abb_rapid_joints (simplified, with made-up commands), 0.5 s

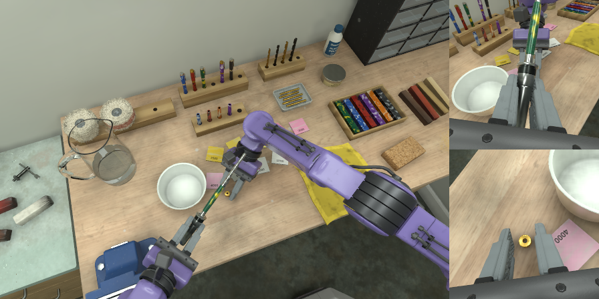R joints 117 0 -29 65 102 -98 83, 630 -259 22, 12 70 -71, 99 -17 0, 29. L joints 90 7 97 43 126 71 -106, 645 -112 159, -2 -92 -39, -96 12 -24, 19. Torso joints 681. Camera 514 -24 818, 20 -40 -89, -91 -42 -2
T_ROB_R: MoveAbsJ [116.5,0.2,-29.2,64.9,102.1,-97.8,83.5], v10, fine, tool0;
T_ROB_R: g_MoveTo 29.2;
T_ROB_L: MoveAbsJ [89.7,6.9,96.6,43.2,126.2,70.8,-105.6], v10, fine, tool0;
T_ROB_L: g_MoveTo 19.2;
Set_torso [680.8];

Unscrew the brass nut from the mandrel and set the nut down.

T_ROB_R: MoveAbsJ [115.8,0.5,-28.8,64.2,102.1,-97.7,83.5], v10, fine, tool0;
T_ROB_R: g_MoveTo 0.2;
T_ROB_L: MoveAbsJ [89.6,6.7,96.6,42.8,126.2,70.9,-105.8], v10, fine, tool0;
T_ROB_L: g_MoveTo 0.3;
